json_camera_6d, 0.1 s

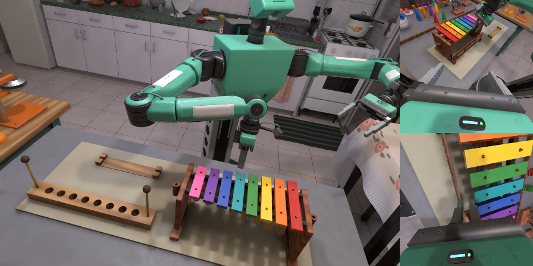R 145 107 869, -15 93 35, -18 32 -93, 16. L 556 -34 893, -81 58 7, -36 -59 72, 110. Base. Camera 811, 10 -79 -60
{"right": {"position": [0.145, 0.107, 0.869], "rotation": [0.973, 0.199, -0.118, -0.178, 0.320, -0.931], "gripper": 0.016}, "left": {"position": [0.556, -0.034, 0.893], "rotation": [-0.462, -0.559, -0.689, -0.358, -0.593, 0.721], "gripper": 0.110}, "base": [0.000, 0.000, 0.000]}

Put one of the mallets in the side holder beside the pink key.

{"right": {"position": [0.096, 0.097, 0.860], "rotation": [0.975, 0.182, -0.130, -0.186, 0.334, -0.924], "gripper": 0.044}, "left": {"position": [0.554, -0.035, 0.893], "rotation": [-0.464, -0.558, -0.688, -0.358, -0.592, 0.722], "gripper": 0.110}, "base": [0.000, 0.000, 0.001]}
